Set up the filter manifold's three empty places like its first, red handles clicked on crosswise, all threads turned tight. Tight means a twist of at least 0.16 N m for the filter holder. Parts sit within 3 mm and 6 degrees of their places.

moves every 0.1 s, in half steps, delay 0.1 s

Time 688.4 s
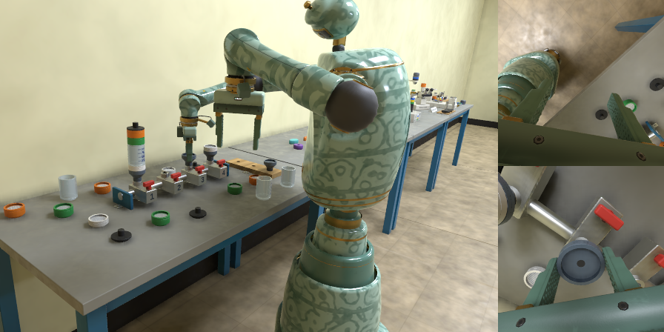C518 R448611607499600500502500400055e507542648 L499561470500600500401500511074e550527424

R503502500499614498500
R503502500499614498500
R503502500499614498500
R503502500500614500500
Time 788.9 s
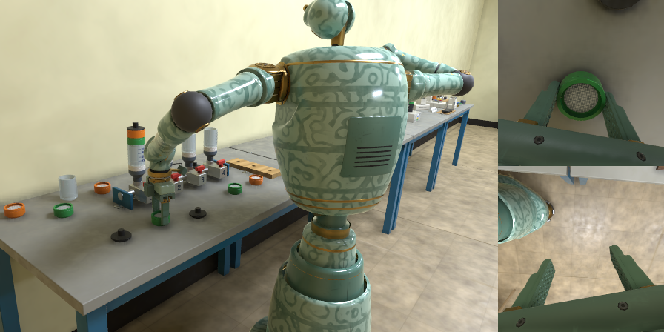C518 R637561651500600500533500594073e695527614 L441635520500600500558500419055e472541468

L500428532500502500500e498474497
L504410558e481474508
L506408581500502500500e463480521
L507406598500504500500e446486538
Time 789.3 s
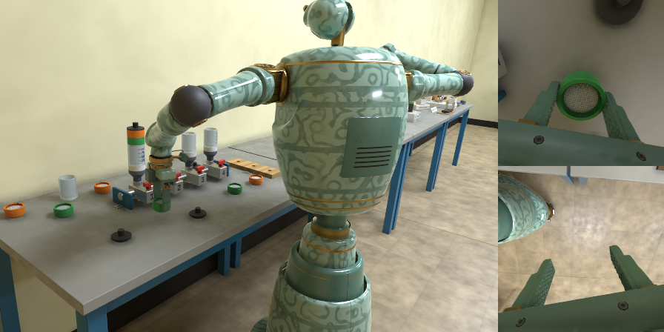C518 R637561651500600500533500594073e695527614 L442621528500600500558500418055e468536470

L508408602
L508412602502504499500
L509412604
L508414606502504499500e430494581
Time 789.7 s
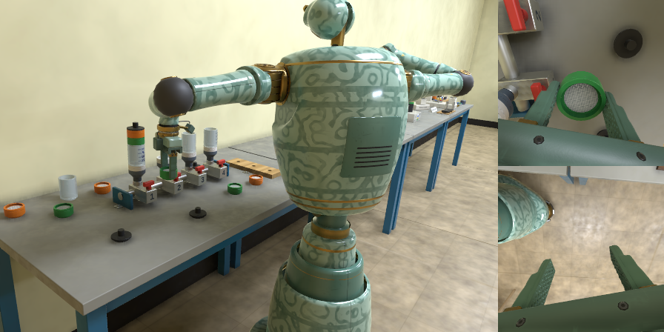C518 R637561651500600500533500594073e695527614 L443600552500600500555500417055e455533481

L508416609e430494595
L508420609500504500500
L508422609
L508428614500504500500
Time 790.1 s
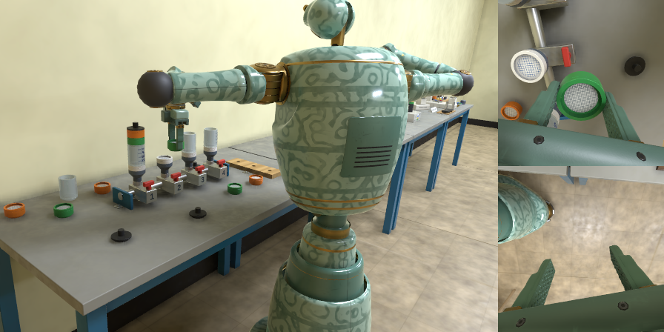C518 R637561651500600500533500594073e695527614 L444583574500600500553500415055e441530502

L508438616
L509464621502504499500
L509494618
L506522593
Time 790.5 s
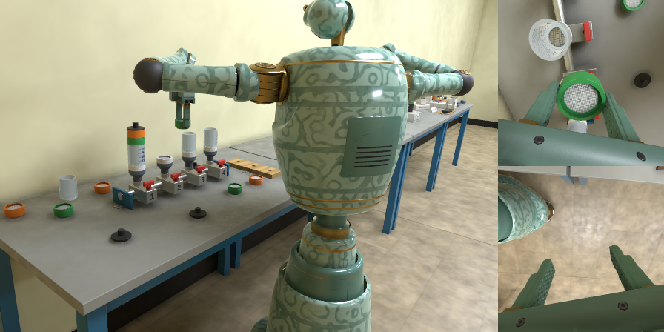C518 R637561651500600500533500594073e695527614 L446575596500600499551499414055e435525528

L503534561501502502500
L501526529
hold
hold
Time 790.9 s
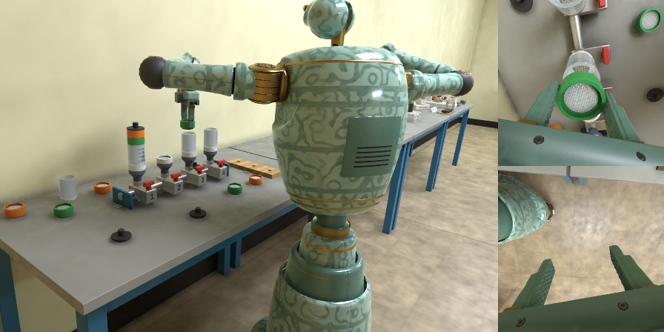C518 R637561652500600500533500594073e695527614 L446580607500600499551500414055e435526537

hold
hold
hold
L500500497
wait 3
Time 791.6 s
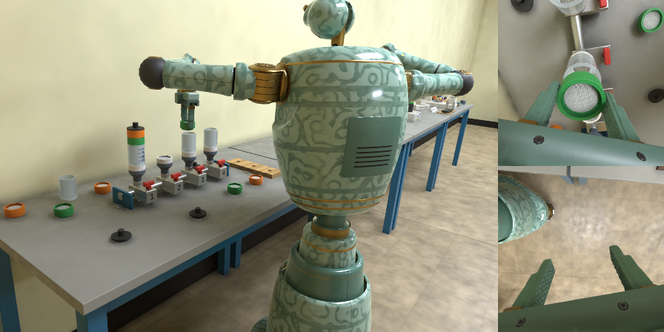C518 R637561651500600500533500594073e695527614 L446580607500600500551500414055e435526536

L502502499
L503506500
L504508502
L504510502502500499500
L506510501
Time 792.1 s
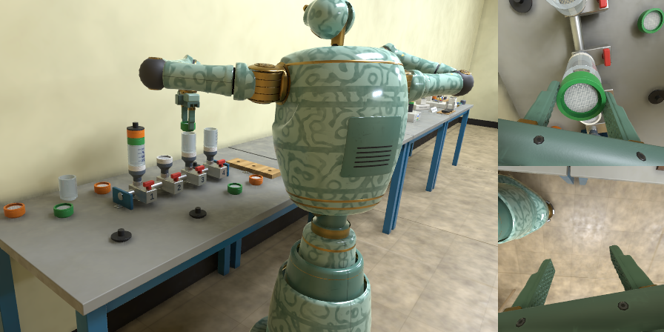C518 R637561652500600500533500594073e695527614 L447582607500600500551500414055e435527536

L504510499
L502510499e500494500
L500510500e500496500
L500506500
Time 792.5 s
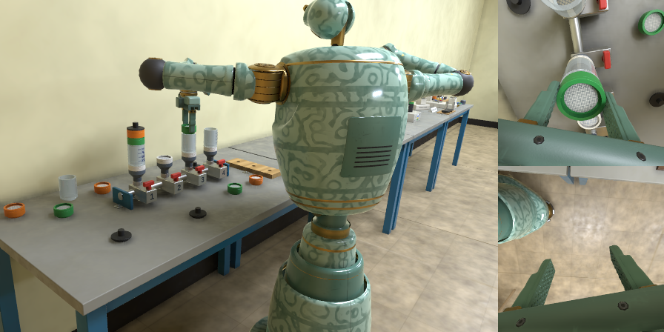C518 R637561651500600500533500594073e695527614 L448584608500600500550500414055e435527536

L502506499
L502506499
L502510499
L500498500
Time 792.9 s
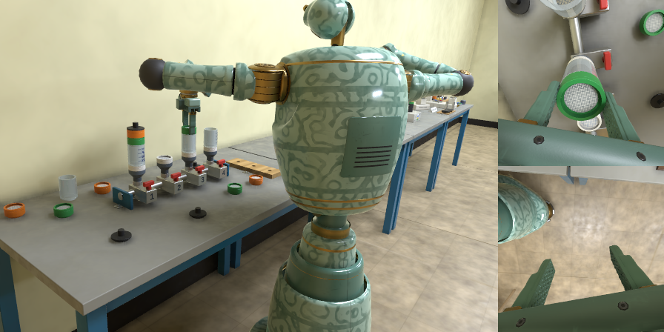C518 R637561651500600500533500594073e695527614 L448585607500600500550500414055e435527537

hold
hold
L500500497
hold
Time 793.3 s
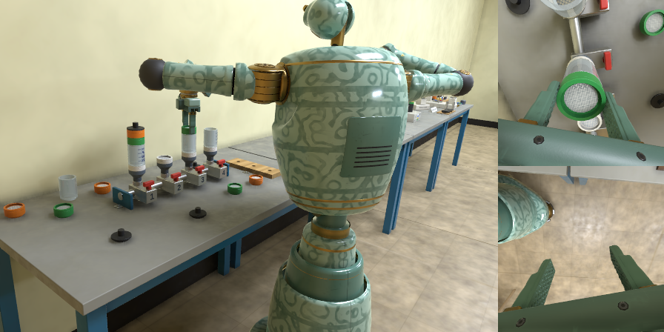C518 R637561651500600500533500594073e695527614 L448585607500600500551500414055e435527536

hold
L500498500500500500515
hold
hold
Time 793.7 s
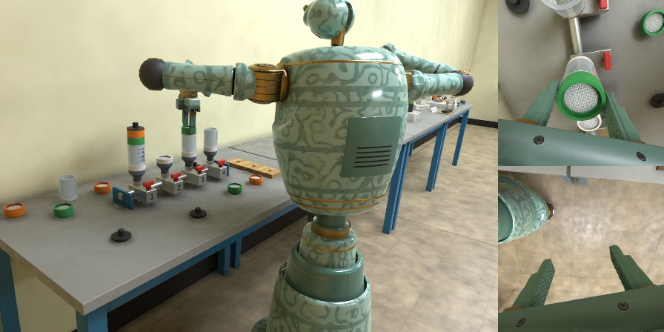C518 R637561651500600500533500594073e695527614 L448585607500600500551500414070e435527536

hold
L500500500
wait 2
L500494500
L497464502
L488434511500500500503
L468434535500498500500
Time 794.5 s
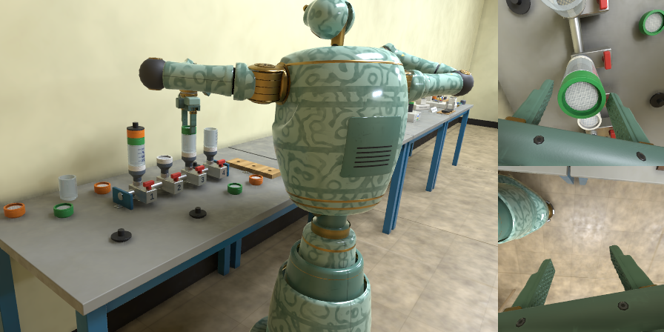C518 R637561651500600500533500594073e695527614 L447580608500600500551500414070e435525537

L448454558
L444478563498498501500
L452494553500498500500
L473500531501498502500
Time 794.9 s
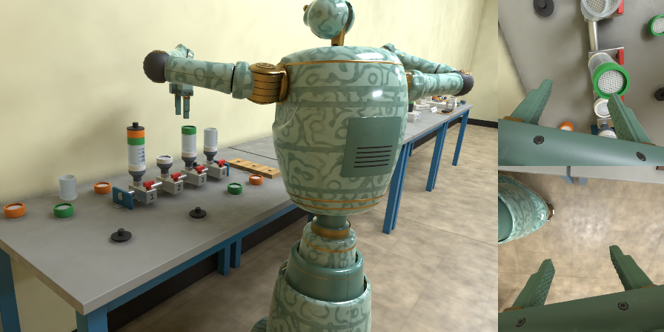C518 R637561652500600500533500594073e695527614 L437572619500600500552499414073e436522548

hold
hold
L499500498
hold
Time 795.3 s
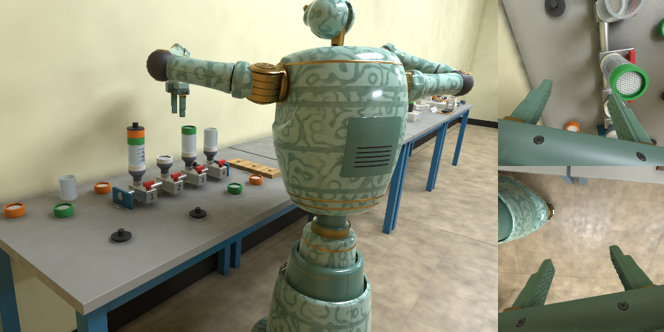C518 R637561651500600500533500594073e695527614 L435572622500600500552500415073e437522550

B499504500
B496510500
B493517500
B490524500
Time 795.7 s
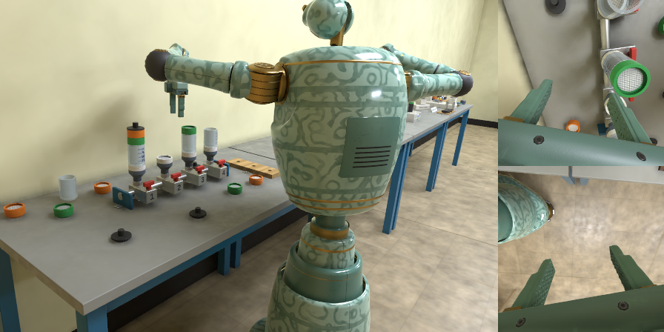C518 R633561648500600500533500594073e692527611 L431572618500600500552500415073e434522547

B488530501
B486536501
B484541501
L499500498 B482545500
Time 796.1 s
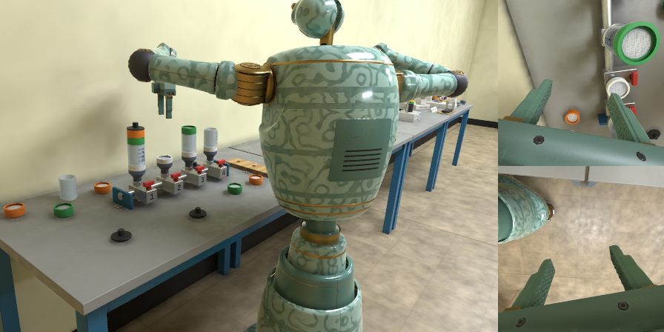C518 R623561638500600500533500594073e681527601 L421572608500600500552500415073e423522535

B481547500
B480549501
B480550501
B480550501
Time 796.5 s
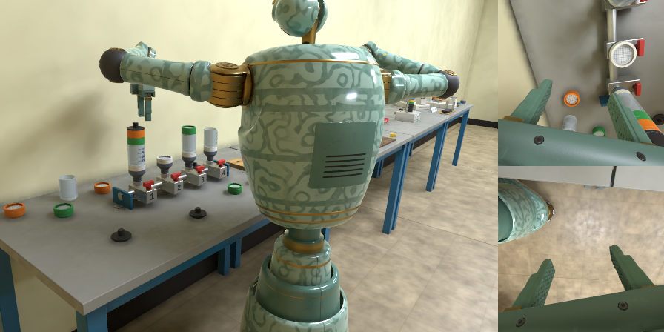C518 R607561623500600500533500594073e665527585 L405572592500600500553500415073e407522520

B481549500
B481547501
B483543501
B485539501
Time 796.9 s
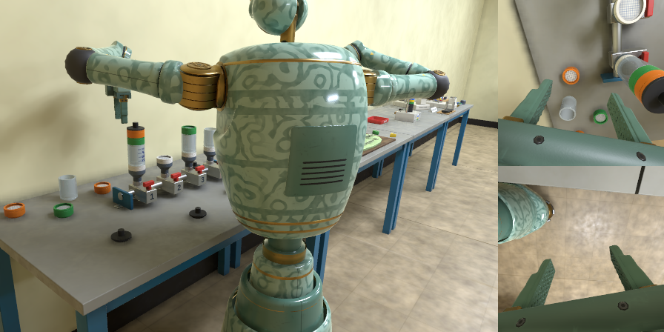C518 R590561606500600500532500595073e650527571 L388572575500600500553500415073e392522504

B487534500
B489528500
B491521500
B494514500
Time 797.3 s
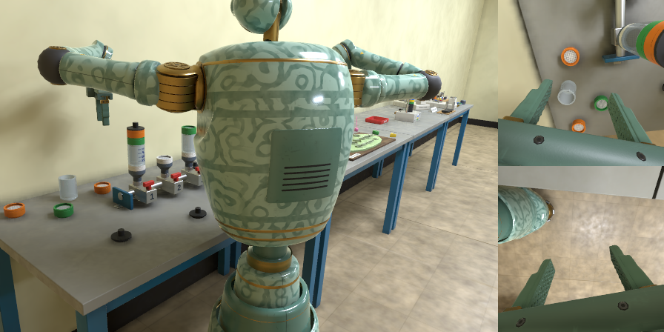C518 R582561598501600500532500595073e641527562 L380572567500600500553500415073e383522495

B497507500
hold
hold
hold
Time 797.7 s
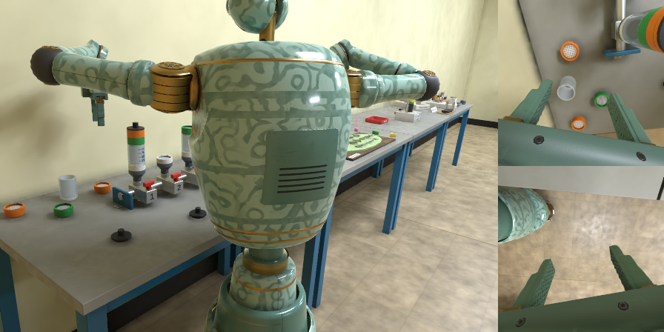C518 R581561597500600500532500595073e640527560 L379572566500600500553500415073e382522494

hold
L498534504
L495570511
L491602516
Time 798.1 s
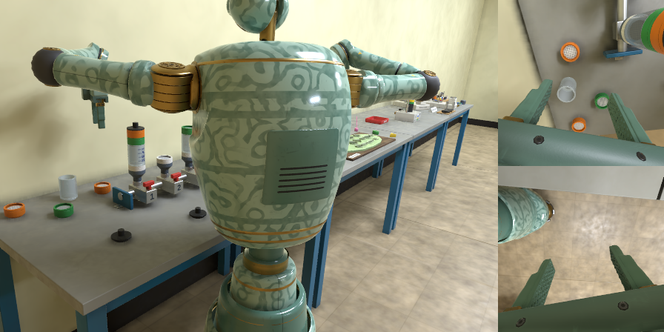C518 R581561597500600500532500595073e640527560 L379582568500600500553500415073e382525495

L490614517
L489620515500498500500
L490620517
L491620516
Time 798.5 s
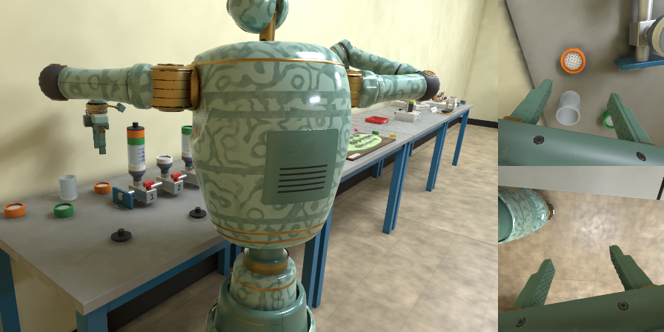C518 R581561597500600500532500595073e640527560 L377607571500600499553499415073e383535501

L491614516
L492594513
L494568509
L498536504
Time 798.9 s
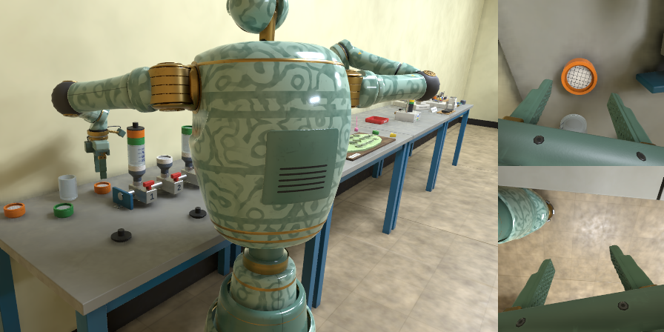C518 R581561597500600500532500595073e640527560 L375625574500600499553499416073e387545507

hold
hold
hold
hold
hold
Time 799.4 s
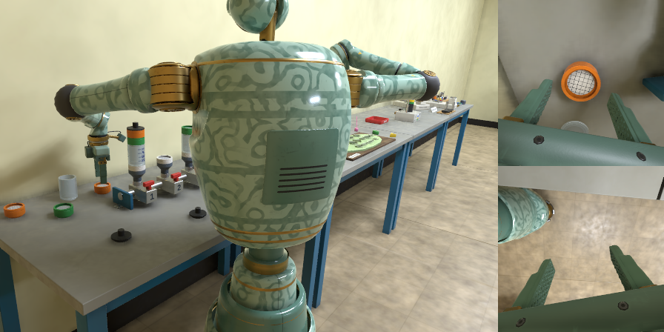C518 R581561597500600500532500595073e640527560 L375625574500600500553500415073e387546507

L500498500
L501498502
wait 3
L502518499
L503536500
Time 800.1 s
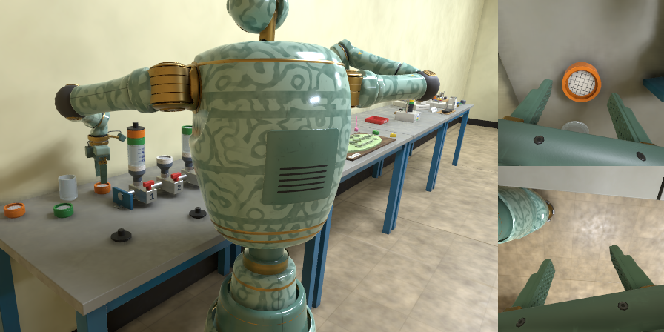C518 R581561597500600500532500595073e640527560 L375626574500600500553500415073e387547507

L503542500
L502536499
L502524499
L500512500
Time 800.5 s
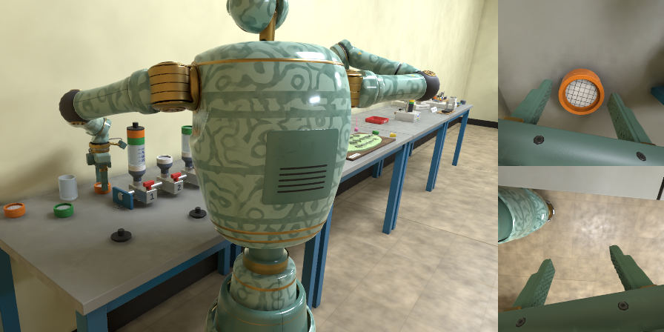C518 R581561597500600500532500595073e640527560 L376634574500600500553500415073e389551509

L498504501
hold
hold
L502498499502500499478
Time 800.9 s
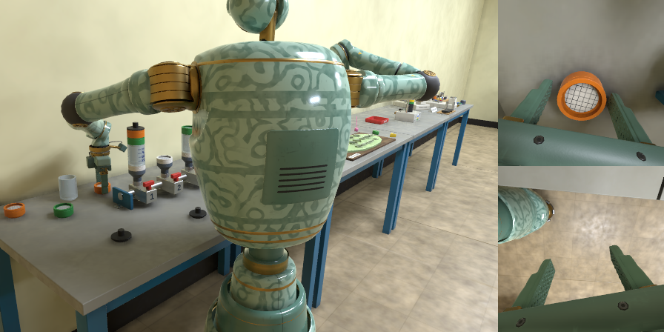C518 R581561597500600500532500595073e640527560 L375634574500600500553500415073e390551509

hold
hold
L499500498
hold
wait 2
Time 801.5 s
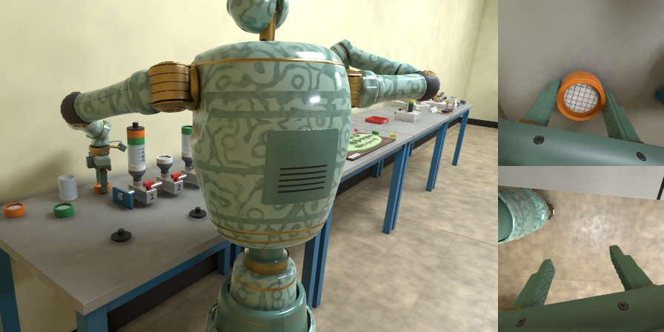C518 R581561597500600500532500595073e640527560 L375634574500600500553500415055e389551509

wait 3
L502502499
hold
hold
L509464509500496500500
L518428522500494500500
L531402542500490500500
L549400556498488501500
